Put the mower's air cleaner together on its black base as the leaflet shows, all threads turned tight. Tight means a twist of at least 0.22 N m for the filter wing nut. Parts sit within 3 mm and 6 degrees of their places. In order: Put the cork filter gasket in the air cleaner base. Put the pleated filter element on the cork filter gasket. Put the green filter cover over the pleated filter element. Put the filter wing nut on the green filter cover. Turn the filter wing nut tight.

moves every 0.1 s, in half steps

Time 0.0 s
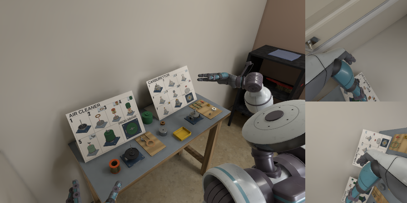C535 R576631493401493489487544589119t521486652i530630654m506630655e691721483 L455653341494494600599511506119t521513652i530370654m506370654e522769282

hold
B501502500
B502508500
B504515500
B506523500
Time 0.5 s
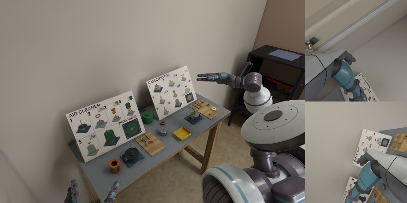C535 R574631493401493489487544589119t521486652i530630654m506630655e688721482 L453653341494494600599511506119t521514652i530370654m506370654e519769281

B507529500
B508533500
B509535499
B509535499
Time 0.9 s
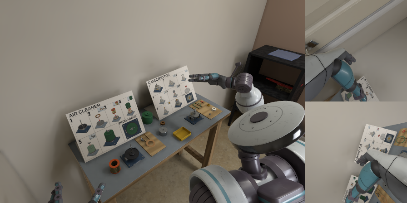C535 R560631491401493489487544589119t521486652i530630654m506630655e676721481 L439653339494494600599511506119t521513652i530370654m506370654e506769280

B509533500
B507528500
B506522500
B504515500
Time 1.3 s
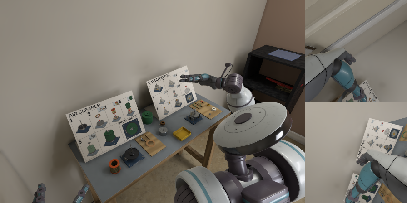C535 R548632489401493490488544589119t521486652i530630654m506630655e663721479 L426653338495494600599511506119t521513652i530370654m506370654e494769278

B502507500
hold
hold
hold
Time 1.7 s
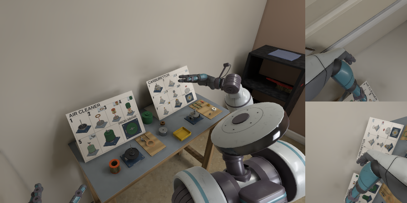C535 R546631489401493490488544589119t521486652i530630654m506630655e662721479 L425653338495494600599511506119t521513652i530370654m506370654e492769278

hold
hold
R500498500 L500498500
R502492499e496496500 L502492499e506490489
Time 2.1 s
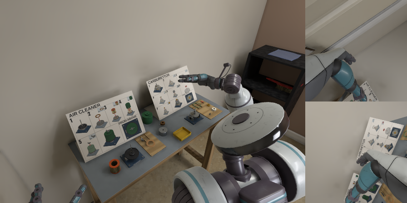C535 R546631489401493490488544589119t521486652i530630654m506630655e662721479 L425653338494494600599511506119t521513652i530370654m506370654e492769278

R502482499e490488497 L502484499e514478480
R501470497e488480496 L499474498e515468477
R499462498e490470495 L499464498e513460478
R499454498e490462495 L499454498e508452477
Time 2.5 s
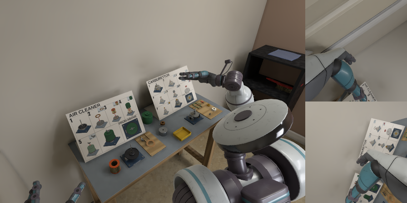C535 R547626489401493489487544589119t521486652i530630654m506630655e660717479 L425648338495494600599511506119t521513652i530370654m506370654e494763274

R500448500e490454495 L502448499e504446477
R502440499e487448501 L502440499e497440475
R500442500e489448500 L500442500e496444478
R499448498e492454497 L500450500503500501500e499450486
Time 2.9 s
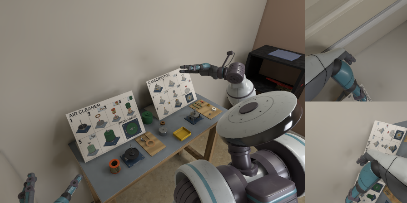C535 R547614489401493489487544589119t521486652i530630654m506630655e657707478 L425636338495494600599511506119t521513652i530370654m506370654e493751269

R499458498502500499500e496462495 L500458500e503460492
R500458500e496462495 L500458500e500458494
R501456502e498460494 L500458500e498456494
R500454500e496458495 L500456500e497454493
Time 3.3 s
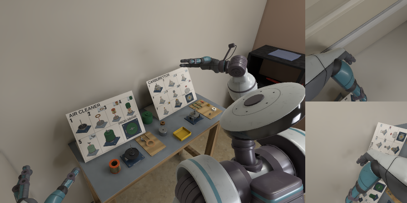C535 R547605489401493489487543589119t521486652i530630654m506630655e656698477 L425627338495493600599511506119t521513652i530370654m506370654e494742267

R499456498e498460494 L500456500e500456494
R499456498e499460492 L500456500e500456496
R502454499e501458491 L499456498e501456497
R502452499501500502500e499456492 L502454499e499454496
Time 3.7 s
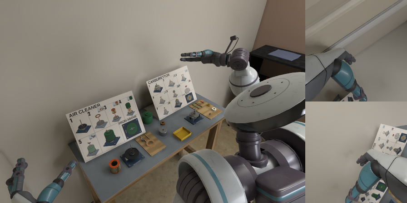C535 R547596488401493489487543589119t521486652i530630654m506630655e656690476 L425618337495493600599511506119t521513652i530370654m506370654e493733266

R502452499e499456492 L502456499e499456496
R500454500e499456492 L500456500e497456497
R500452500e496454491 L499454498e497456499
R499454498e497454488 L499454498e499456498
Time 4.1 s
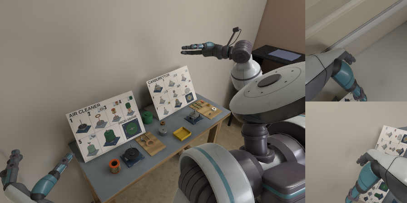C535 R547587488401492489487543589119t521486652i530630654m506630655e655681474 L425610337495493600599511506119t521513652i530370654m506370654e493724265

R499456498e501456487 L499456498e502458499
R501454497e500454485 L502456499e500458500
R502454499e502454482 L502456499e501458502
R500456500e503454480 L500456500e501458502
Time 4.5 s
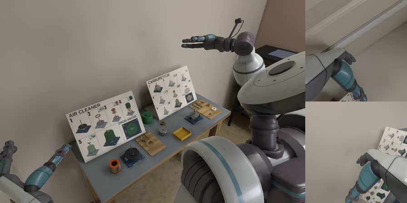C535 R547576488401492489487543589119t521486652i530630654m506630655e655671471 L426600337495493600599511506119t521513652i530370654m506370654e493715266

R498456501e502454478 L498456501e500456500
R499460503e501458474 L498458501e500458500
R499470503e505464468 L499466503e505462502
R500484504497502499500e507476467 L499478503e508472503
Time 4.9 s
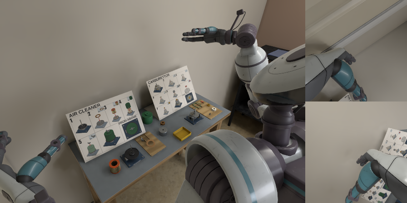C535 R547568488401492489487543589119t521486652i530630654m506630655e656663466 L425591337495493600599511506119t521513652i530370654m506370654e493707266

R498496507e499490477 L500488504497500499500e504482500
R498506507e494502490 L500498504e500490496
R497506503499500498500
hold
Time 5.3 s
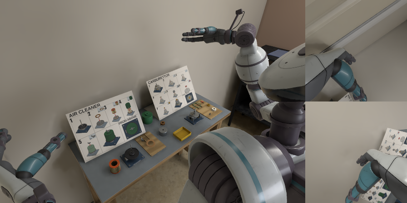C535 R547570489401493490488544589119t521486652i530630654m506630655e656663462 L425591338495494600599511506119t521513652i530370654m506370654e494705266

hold
hold
hold
Ri499500500m500498500 L500498500
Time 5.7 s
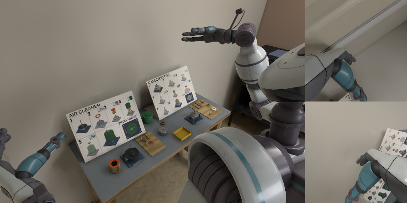C535 R547569489401493490488544589119t521486652i530630654m506630655e656662463 L425590338495494600599511506119t521514652i530370654m506370654e494704266

R500498500i497500500m500476498
Ri494500500m500446482
Ri493500499m502433454
Rm503451448
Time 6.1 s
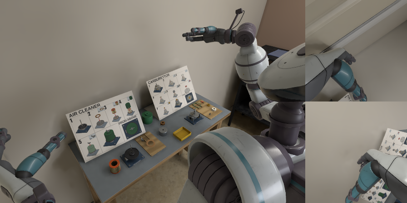C535 R547569489401493490488544589096t521486652i524628653m506576636e656662463 L425590338495494600599511506119t521513652i530370654m506370654e493704266

Rm502478462
hold
R500498500m500498492
Ri499499500m500500494
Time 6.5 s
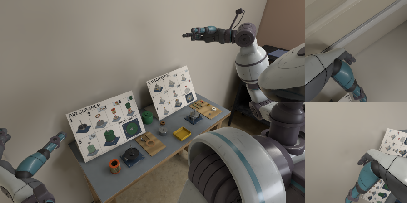C535 R547569489401493490488544589083t521486652i522625654m508554597e656662463 L425590338495494600599511506119t521513652i530370654m506370654e493704266

R499506496t500503501i499496500
R495518493t500507501i500493500
R490540485501500497500t500510501i500493499
R485564474503502490500t500511501i500493499
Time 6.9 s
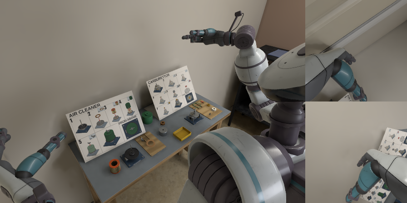C535 R546573488401494490488544589072t522493653i522616655m508555593e656665461 L425590338495494600599511506119t521514652i530370654m506370654e493704266

R482584464504504483500t500510500i500493499
R479594459506506478500t500511500i500492500
R477600458509506473500t500511500i500490496
R476602456509508473500t500509499i501489491
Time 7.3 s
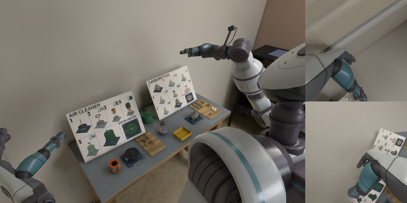C535 R542589481400506493496542591056t522505653i522608655m508555593e660671457 L425590338495494600599511506119t521513652i530370654m506370654e493704266

R476602456508508471500t500510493i500495494e516514487
R476602456508506471500t501510487i501496492e511512489
R477600458508506471500t502507495i500498499e505510491
R476604456508506471500t500508504i502488494m501500497e498516490
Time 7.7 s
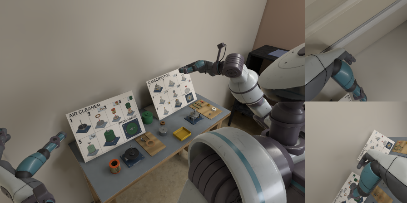C535 R537614471404527500510535593037t523519644i523597645m508555593e662675454 L425590338495494600599511506119t521513652i530370654m506370654e494704266

R476600456508506471500t500499501i500499497m501500500e491514493
R476600456508506471500t500501496i500501500e484516493
R476604456508508471500t500507494i500498501m500500499e477518492
R476602456509508473500t499497497i500502499m499500501e473518491
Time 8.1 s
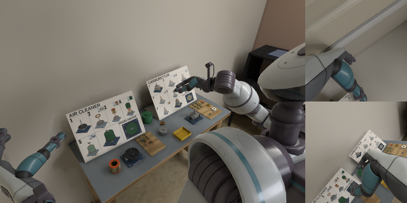C535 R533635463411545507520526594032t523522644i523594644m509555592e660679452 L425590338495494600599511506119t521514652i530370654m506370654e493704266

R474602456508506471500t500498498i500501499e468518491
R472604457508506471500t500502500i500497499m500500499e464520490
R472600457508506471500t501499497i500502499m500500501e458520491
R471604458508508471500e454522488
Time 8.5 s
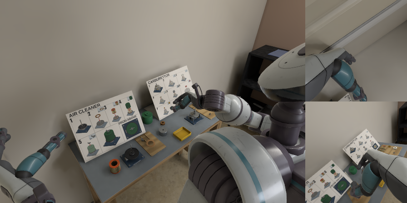C535 R528657454422561514529515595030t523523642i523592642m508555592e653683450 L425590338495494600599511506119t521513652i530370654m506370654e493704266

R469604460508508471500m500500501e452522487
R468604461509506473500e449520486
R468600467508506476500e453524484
R468592474505504481500e459522482
